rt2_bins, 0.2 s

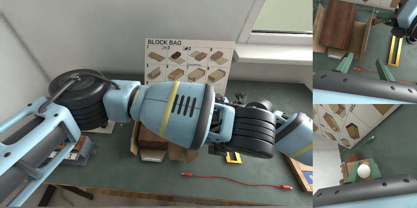R 566 -198 82, 49 65 -58, -7 -64 -76, 27. L 387 -146 163, 43 5 -90, -9 -99 -10, 66. Base. Head 0 49. Camera 176 0 563, 66 0 -75, 0 -100 0

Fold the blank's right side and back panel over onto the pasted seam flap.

0 128 128 128 128 128 128 254 130 128 115 128 128 127 103 128 128 128 128 128
